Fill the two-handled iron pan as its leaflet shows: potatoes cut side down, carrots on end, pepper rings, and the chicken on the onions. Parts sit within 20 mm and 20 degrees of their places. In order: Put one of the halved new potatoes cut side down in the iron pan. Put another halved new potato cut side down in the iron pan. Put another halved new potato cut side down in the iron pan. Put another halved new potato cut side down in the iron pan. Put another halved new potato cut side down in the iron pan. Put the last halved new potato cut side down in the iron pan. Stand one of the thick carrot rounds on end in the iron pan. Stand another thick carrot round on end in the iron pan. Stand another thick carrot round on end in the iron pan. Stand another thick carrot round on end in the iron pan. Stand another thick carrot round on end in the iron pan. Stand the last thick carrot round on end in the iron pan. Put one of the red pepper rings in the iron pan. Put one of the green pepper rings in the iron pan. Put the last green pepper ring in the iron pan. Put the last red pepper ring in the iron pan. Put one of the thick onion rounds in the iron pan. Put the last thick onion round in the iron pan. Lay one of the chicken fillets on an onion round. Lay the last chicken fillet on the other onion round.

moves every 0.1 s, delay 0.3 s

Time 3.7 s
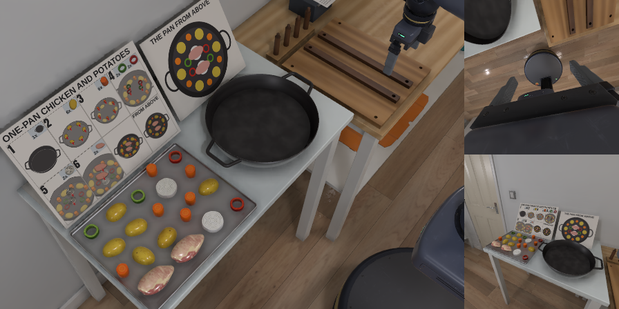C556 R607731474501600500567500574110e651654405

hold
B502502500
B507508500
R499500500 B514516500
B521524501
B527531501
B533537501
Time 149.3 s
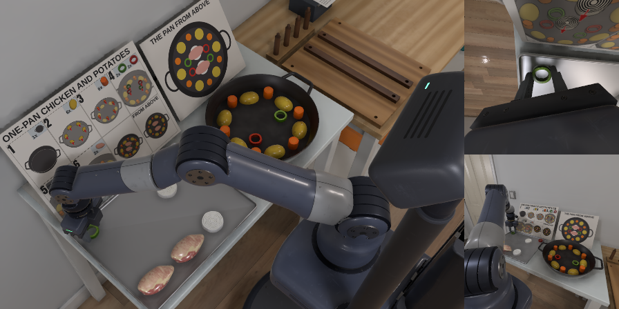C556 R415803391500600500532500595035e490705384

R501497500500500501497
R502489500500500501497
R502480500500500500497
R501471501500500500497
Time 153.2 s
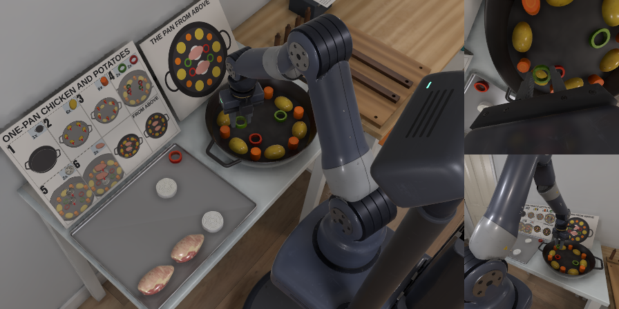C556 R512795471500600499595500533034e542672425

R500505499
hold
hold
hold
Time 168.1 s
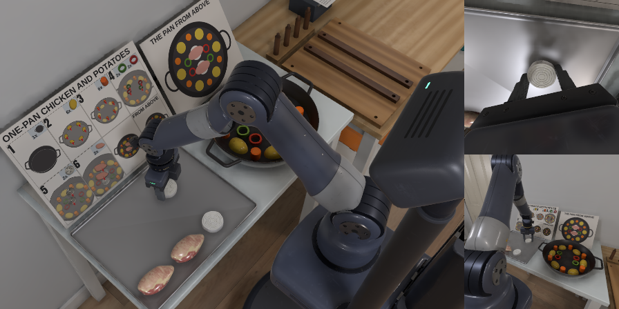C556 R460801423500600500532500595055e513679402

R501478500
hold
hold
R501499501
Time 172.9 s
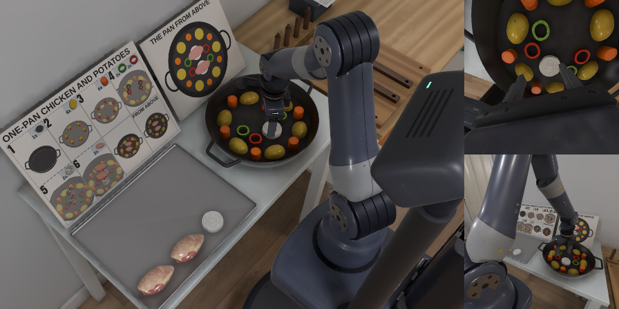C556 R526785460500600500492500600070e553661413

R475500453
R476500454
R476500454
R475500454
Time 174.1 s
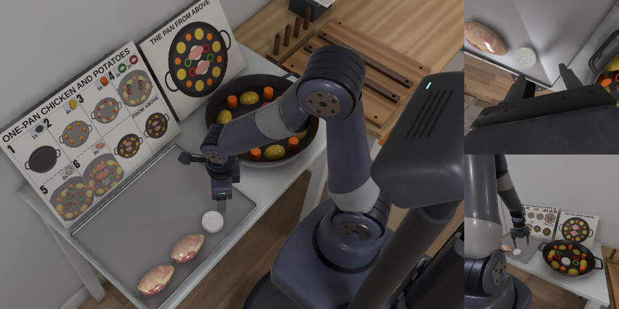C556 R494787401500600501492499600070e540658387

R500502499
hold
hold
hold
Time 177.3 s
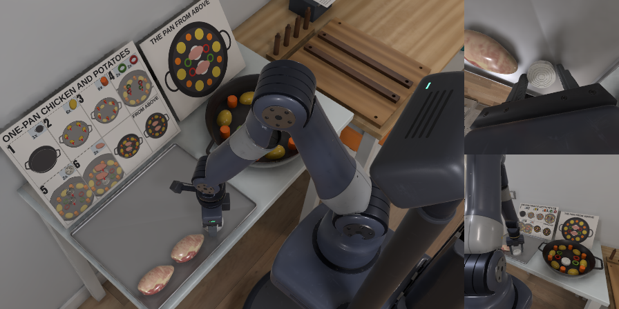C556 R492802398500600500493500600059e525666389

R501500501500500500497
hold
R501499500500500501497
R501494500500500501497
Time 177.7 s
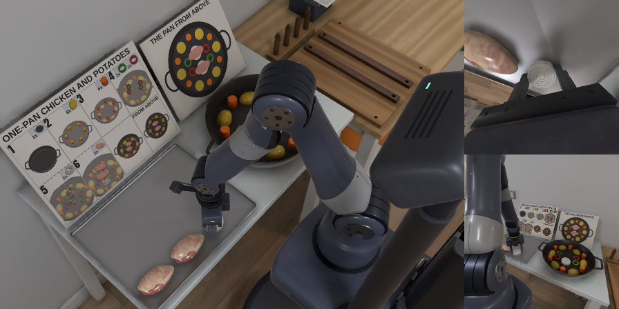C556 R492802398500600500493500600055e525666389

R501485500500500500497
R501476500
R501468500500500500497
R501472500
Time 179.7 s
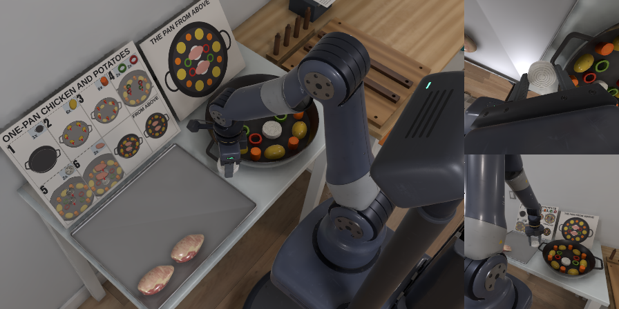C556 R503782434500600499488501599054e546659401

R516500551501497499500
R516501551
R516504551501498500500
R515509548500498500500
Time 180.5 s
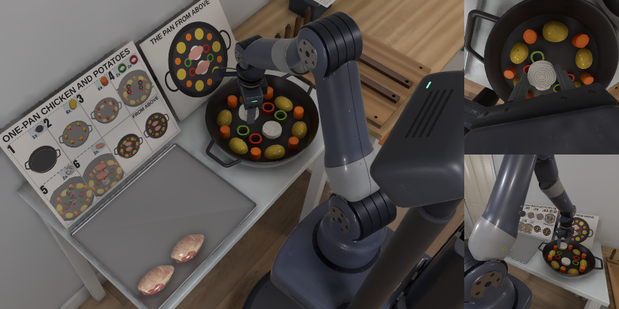C556 R517787480500600499480501598054e547670426

R501522500
R501513499501500500508
R500506498
hold
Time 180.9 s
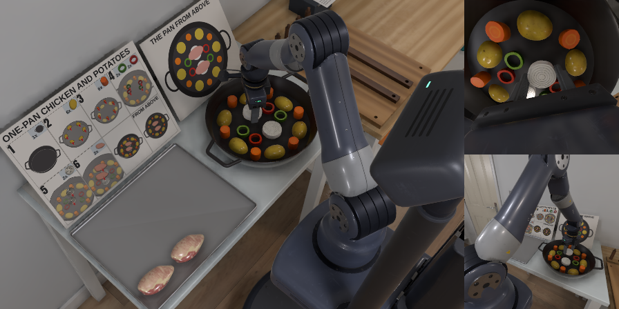C556 R519800484500600499480501598054e544678435

R500499499
hold
R501499500
hold
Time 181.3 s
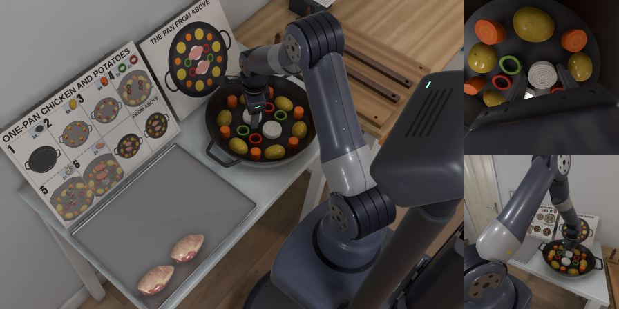C556 R519802484500600500480500598062e543679435

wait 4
R500499498
hold
hold
hold
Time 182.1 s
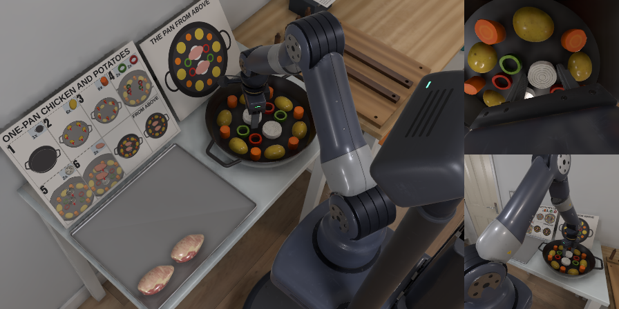C556 R519802484500600500480500598062e543678435

R501489500
R500477498
R497465491500499500500
R494460481500498500505
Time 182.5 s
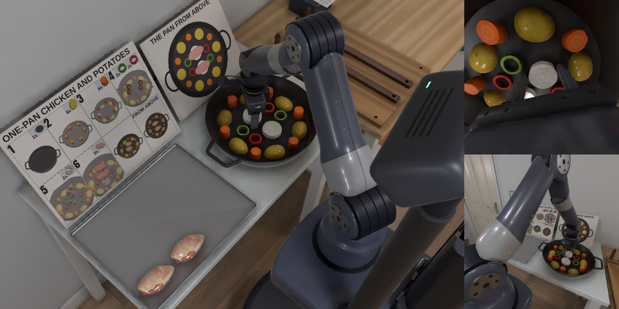C556 R519799484500600500480500598062e544677434

R489468467500496500500
R484481455500494500500
R481493450500493500500
R480498448499492500500
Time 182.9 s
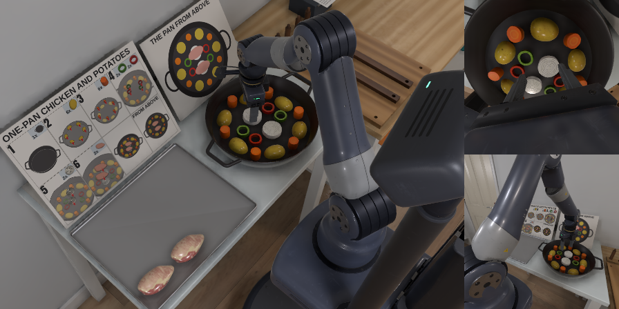C556 R515786476500600500477500597067e546668423

R481500449499492500500
R481500449500492500500
R481499449500492501500
R481499449499493501500
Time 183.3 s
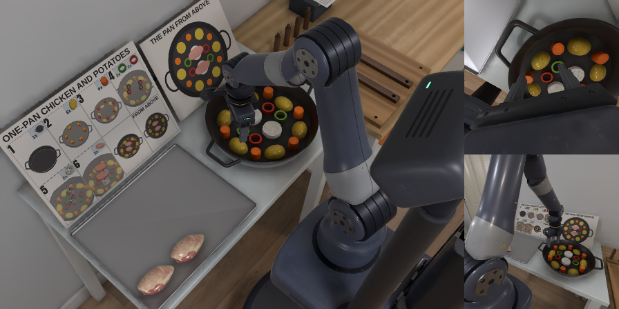C556 R505784451501600500464500593067e544663410

R481500449499493500500
R480500448499492500500
R481500449499492500500
R481500449499492500500
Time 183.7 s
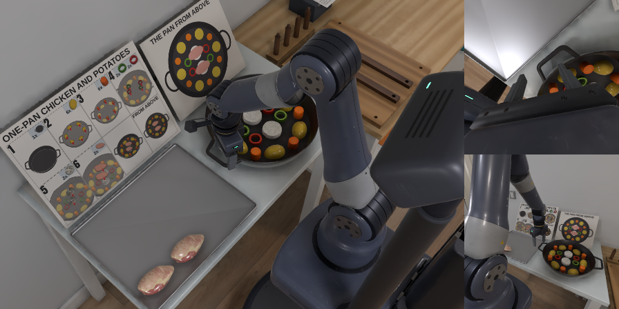C556 R496784428501600501454500589067e542660399

R481499449499492501500
R481500449499492501500
R480501449499492500500
R480503450499493500500
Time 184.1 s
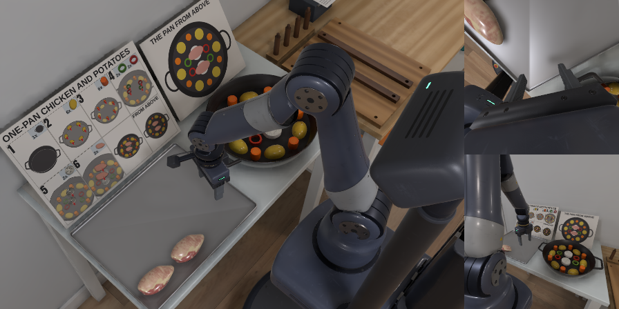C556 R489784409500600501444500583067e539659390

R482506452499494501500
R484510457499495501500
R489513471499496500500
R494513486
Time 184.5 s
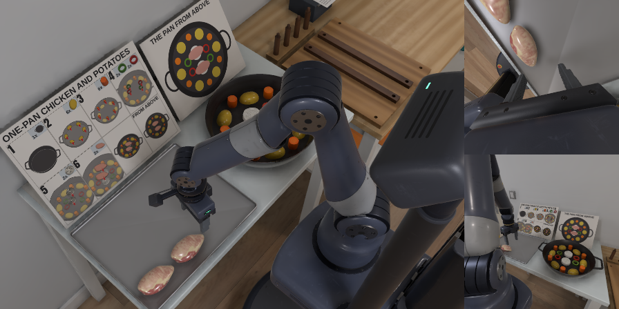C556 R479786384500600500435500576067e533661381

R498507496
R500502500
hold
hold
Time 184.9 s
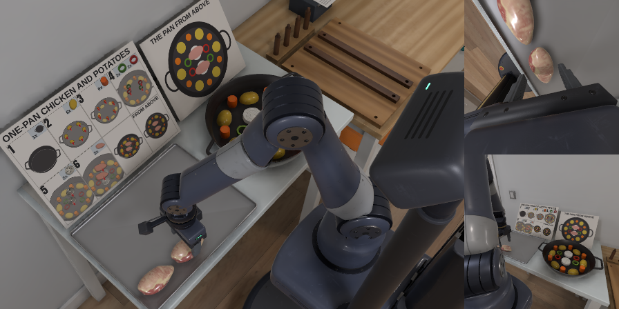C556 R477790378500600500433500574067e528664378

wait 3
R501499501
hold
hold
R501507501
R501516501
R501522501
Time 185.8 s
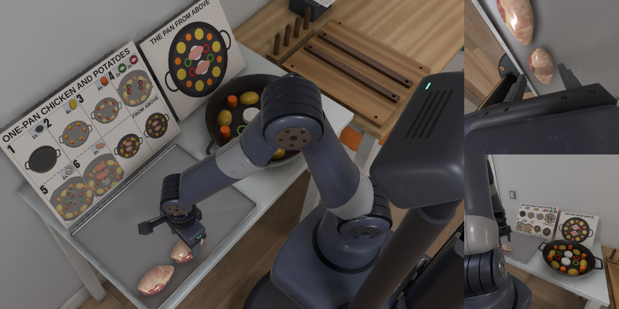C556 R476790378500600500433500574067e528664378

R501523500
R501517500
R501510500
R501504501
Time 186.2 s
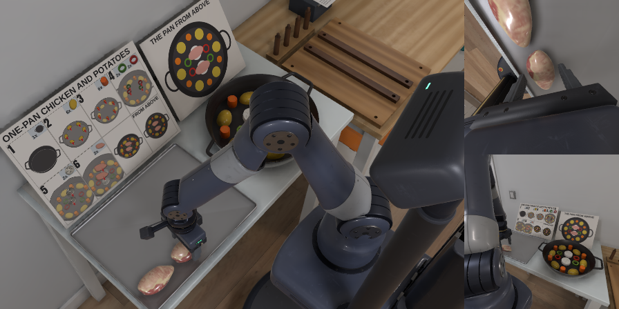C556 R477800378501600500433501574067e521668378

hold
hold
R501499500500499501497
hold
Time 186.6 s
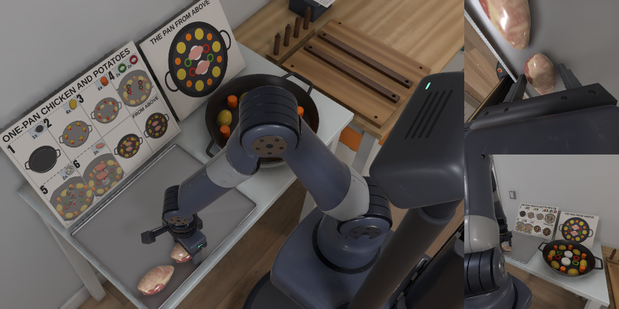C556 R477802378500600500433501574067e519670378

R501500500500500500497
hold
R501499501500500500497
R501499501
R501499501500500500497
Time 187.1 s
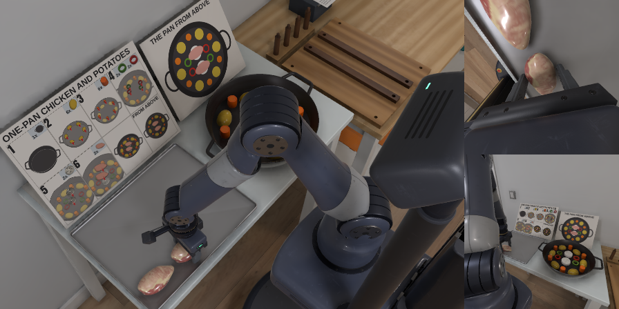C556 R477802378500600500433500574061e519670378

hold
R501499500500500500497
hold
R501498500500500500497
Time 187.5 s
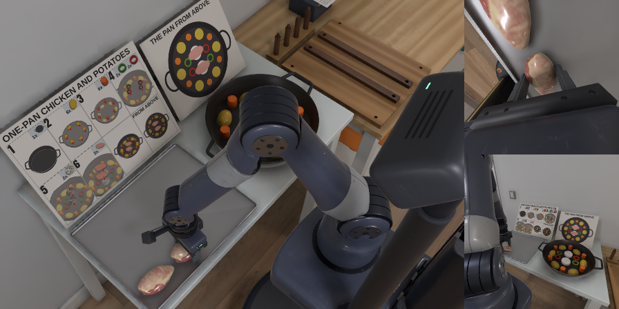C556 R477802378500600500432500574055e519670378

R501490501
R501480501500500500497
R501471500500500500497
R501467500500500500497
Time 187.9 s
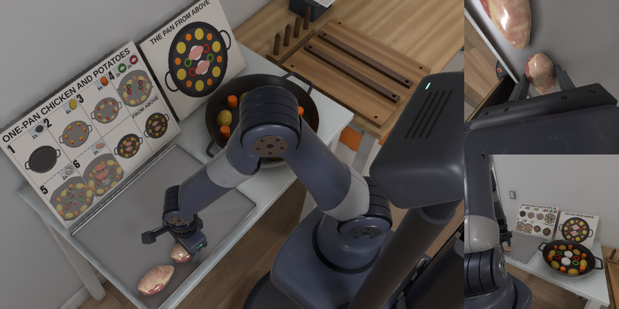C556 R477800378500600500433500574053e520669378

R501479500500500500497
R501493501500500500497
R501499501500500500497
R501499500500500500497
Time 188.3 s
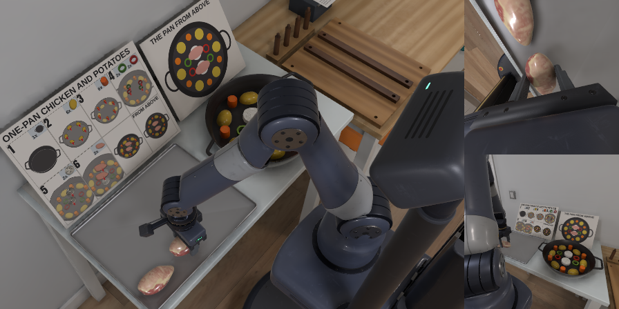C556 R477789378500600500433500574052e529663378

R502498501500500500497
R503492506
R506485515500500500497
R512484531
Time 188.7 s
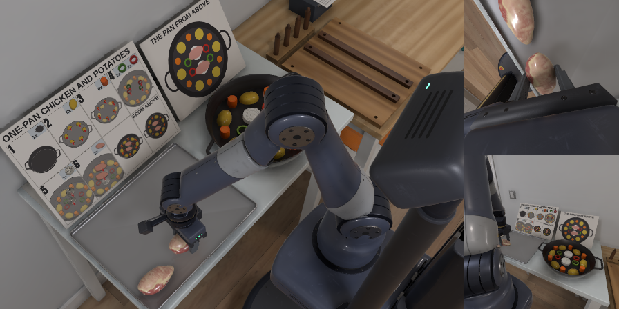C556 R477788379500600500433500574052e529663378

R518488544500501500500
R520493550
R521496552
R521498553500501500500
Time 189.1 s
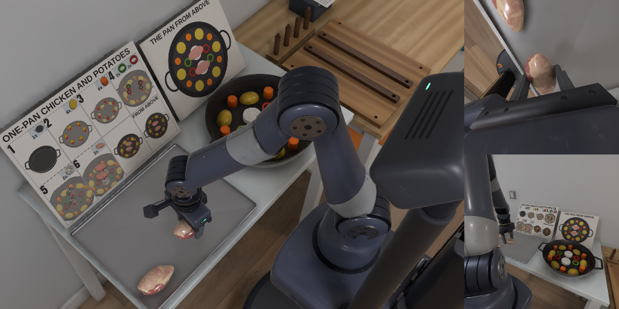C556 R481783391500600500433500574052e536660383

R521499552
R521500553501501500500
R520500553
R520500553501501500500
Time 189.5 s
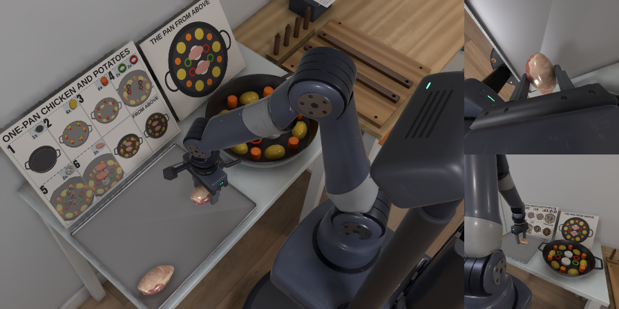C556 R492782416500600499434501575052e541659392

R521500553
R521499554501501500500
R521499554
R521500552
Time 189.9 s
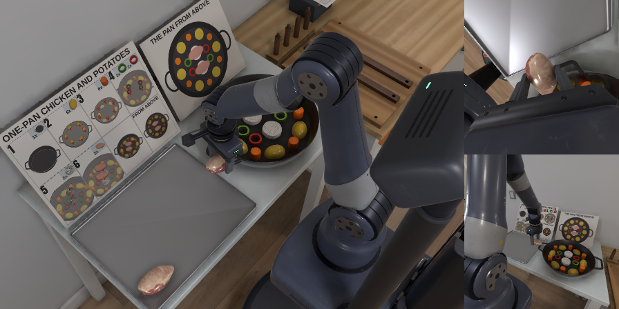C556 R501782439500600499435501576052e544660401

R521500552501501500500
R521501553
R520502552
R519510549
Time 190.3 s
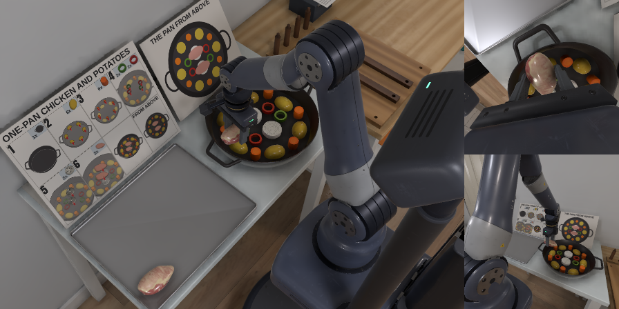C556 R509782459499600499436500577052e546663412

R517519543501501499500
R511527527
R504530510
R501524502
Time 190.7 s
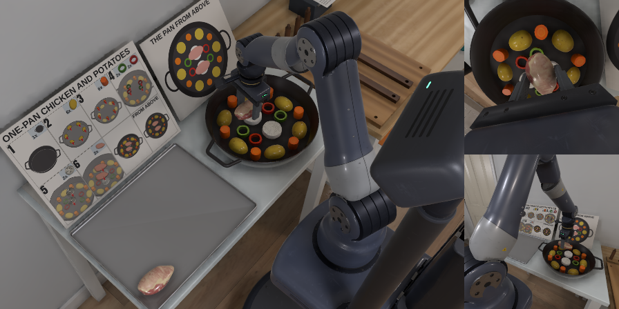C556 R518788482500600499437500578052e547670426

R500514500501500500511
R500506499
hold
hold
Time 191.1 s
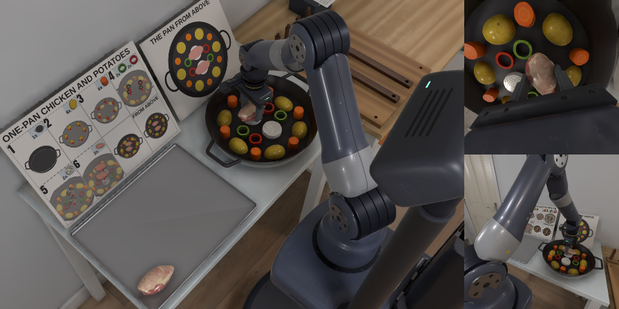C556 R518797483500600500437500578053e545675432

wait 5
R501500499
hold
R500499499
R500499499
R500498499
R501490500
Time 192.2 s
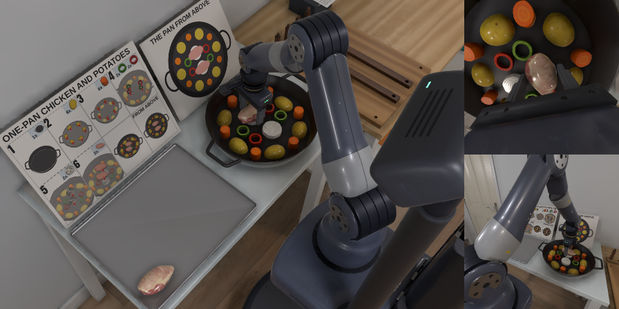C556 R518797482500600500437500578063e544676432

R500479498
R495471487
R489469474499500500505
R483478462
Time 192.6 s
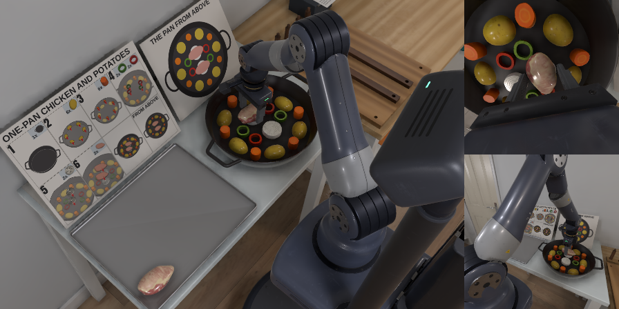C556 R518793482500600500437500578063e545673430

R479490454
R478497450
R478499450
R478500451
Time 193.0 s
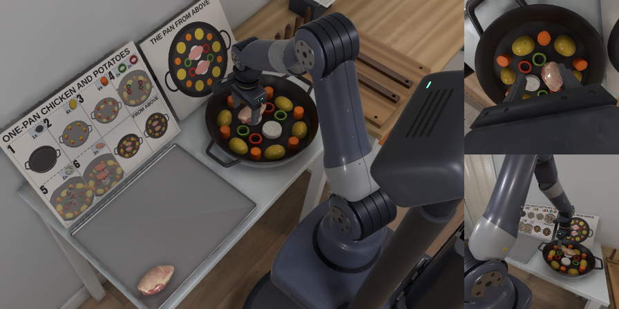C556 R511784467500600500437500578068e545666418

R478500451
R478499451
R478499451
R478500450
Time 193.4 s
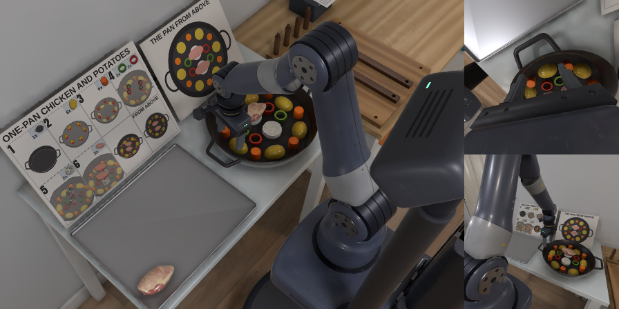C556 R501784446501600500437500578068e542662407

R478500450
R478499451
R478499452
R478500452
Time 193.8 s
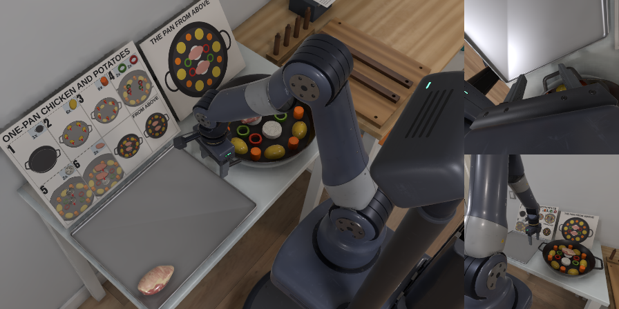C556 R489784421501600500437500578068e538661397

R478500452
R477499451
R477499451
R477500451
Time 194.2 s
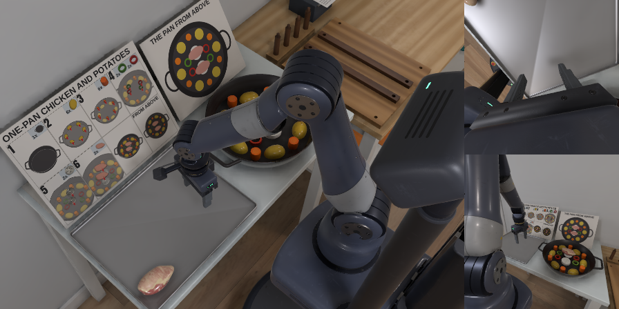C556 R479784400500600501437500578068e534661388

R477500451
R478501451
R478503451
R480507455
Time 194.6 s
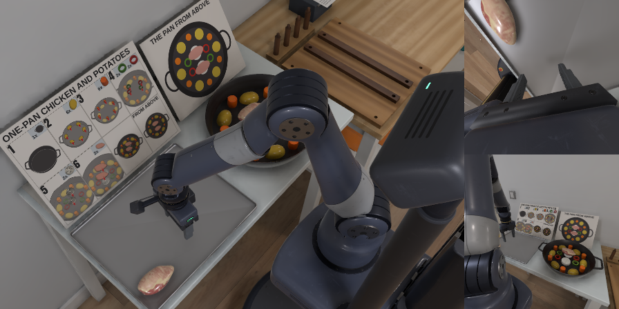C556 R469784379500600501437500578068e528663379

R481510459
R487512473
R494512487
R498507496499499501500
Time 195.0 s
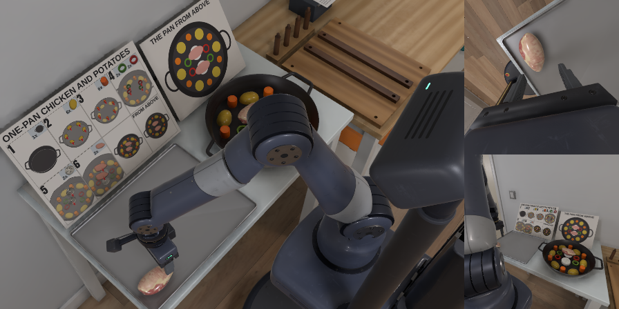C556 R460787361501600501437500578068e521669370

hold
hold
hold
hold
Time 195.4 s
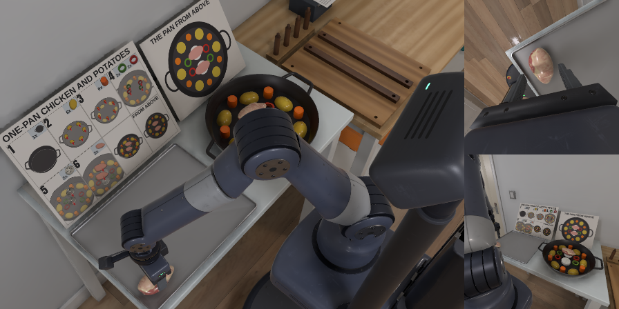C556 R458790358500600500436500577068e518671368

R501499501
R501499502
hold
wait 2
R501507499
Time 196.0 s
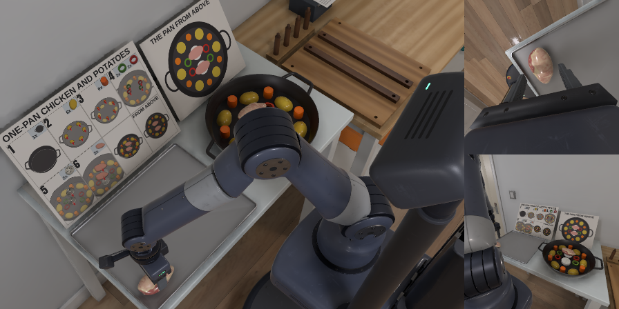C556 R458790358500600500436500577068e518671368

R501516499
R501522499
R501523500
R501518500
R501511501
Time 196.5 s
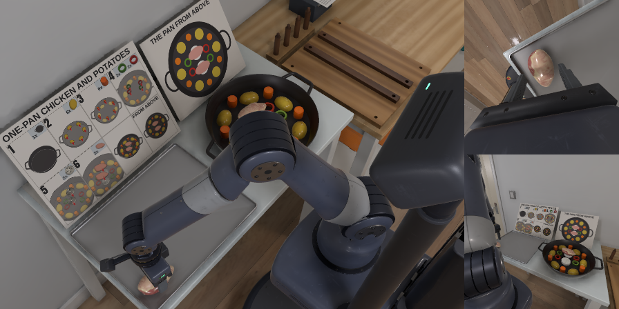C556 R459796358500600500436500577068e514674367

R501504501
hold
hold
R501499500500500500497
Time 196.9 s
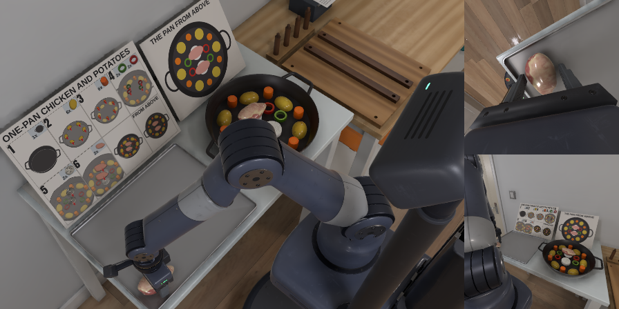C556 R459802358500600500436500577068e511677367

hold
R501500500500500500497
hold
R501499500500500500497
hold
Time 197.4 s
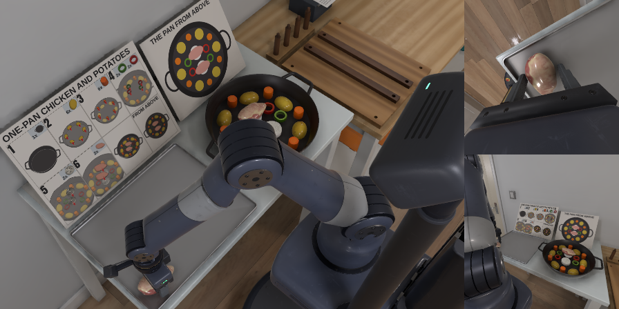C556 R459802358500600500436500577062e511677367

R500499501500500500497
hold
R501500501500500500497
hold
